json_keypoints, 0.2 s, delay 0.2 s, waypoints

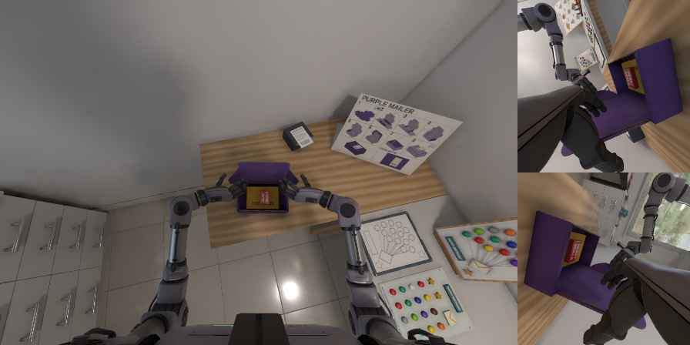R 444 -141 168, 86 37 -34, -40 92 0, 79, tips 15 -2 125, 25 92 126, 5 92 125, -15 98 122, -36 87 110. L 447 104 167, 86 -39 -34, 41 91 0, 78, tips 15 1 124, 25 -92 126, 5 -93 125, -15 -96 122, -37 -91 108. Base. Head 0 69. Camera 216 0 856, 36 0 -93, 0 -100 0
{"right": {"points": [340.6, -185.3, 208.9, 463.8, -186.0, 167.9, 424.6, -95.3, 167.7], "thumb": [15.2, -1.8, 124.6], "index": [24.6, 91.6, 125.6], "middle": [5.0, 92.4, 125.4], "ring": [-15.4, 98.4, 121.9], "little": [-36.4, 86.6, 109.8]}, "left": {"points": [344.2, 150.2, 207.5, 467.3, 148.4, 166.7, 426.7, 58.8, 166.8], "thumb": [15.1, 1.2, 124.2], "index": [24.6, -91.8, 125.6], "middle": [5.0, -92.6, 125.1], "ring": [-15.2, -96.2, 121.9], "little": [-37.3, -90.8, 108.5]}, "base": [0.0, 0.0, 0.000], "head": [0.001, 1.200]}

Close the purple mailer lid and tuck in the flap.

{"right": {"points": [331.6, -218.1, 255.7, 445.5, -221.4, 194.1, 412.7, -130.1, 206.0], "thumb": [15.2, 0.4, 124.7], "index": [24.7, 92.2, 125.5], "middle": [5.0, 93.0, 125.3], "ring": [-15.3, 94.3, 121.9], "little": [-37.6, 91.8, 107.5]}, "left": {"points": [336.1, 183.9, 254.3, 450.3, 184.2, 193.1, 415.1, 93.9, 204.8], "thumb": [15.1, -0.4, 124.2], "index": [24.7, -92.3, 125.5], "middle": [5.0, -93.1, 125.1], "ring": [-15.1, -93.2, 121.9], "little": [-37.4, -91.9, 108.4]}, "base": [-0.4, -0.4, 0.000], "head": [-0.001, 1.200]}
